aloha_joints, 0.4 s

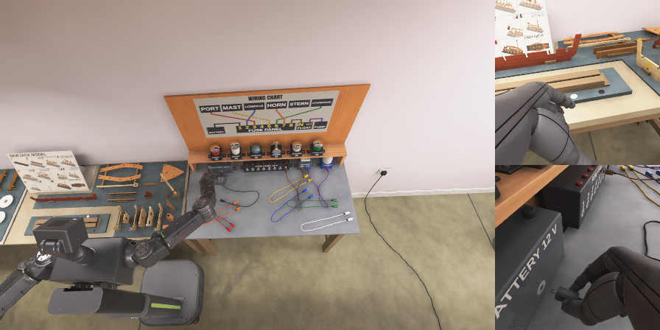R joints 79 52 -116 68 51 -46 152, 619 -461 37, 55 21 -81, -2 -97 -26, 2, tips 14 29 104, 14 50 105, 5 38 53, -9 36 47, -18 35 43. L joints 88 142 -133 123 135 -30 -47, 170 392 77, 10 -56 -82, -99 -17 0, 60, tips 13 11 103, 13 -88 104, 5 -37 63, -8 -34 55, -18 -32 50. Torso joints 751. Base. Camera -168 -711 1538, 50 4 -87, -2 -100 -6
[1.529, 2.482, -2.319, 2.143, 2.353, -0.524, -0.817, 0.75, 0.013, 0.011, 0.103, 0.013, -0.088, 0.104, 0.005, -0.037, 0.063, -0.008, -0.034, 0.055, -0.018, -0.032, 0.050, 1.381, 0.916, -2.016, 1.193, 0.887, -0.794, 2.645, 0.03, 0.014, 0.029, 0.104, 0.014, 0.050, 0.105, 0.005, 0.038, 0.053, -0.009, 0.036, 0.047, -0.018, 0.035, 0.043, 0.751, 0.000, 0.000, 0.000]

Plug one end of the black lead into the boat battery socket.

[1.529, 2.481, -2.319, 2.142, 2.353, -0.524, -0.816, 0.75, 0.013, 0.010, 0.103, 0.013, -0.089, 0.104, 0.005, -0.036, 0.063, -0.009, -0.034, 0.055, -0.018, -0.032, 0.050, 1.381, 0.915, -2.016, 1.192, 0.885, -0.794, 2.645, 0.00, 0.016, 0.038, 0.102, 0.015, 0.040, 0.102, 0.005, 0.038, 0.053, -0.009, 0.036, 0.047, -0.018, 0.034, 0.043, 0.751, 0.000, 0.000, 0.000]
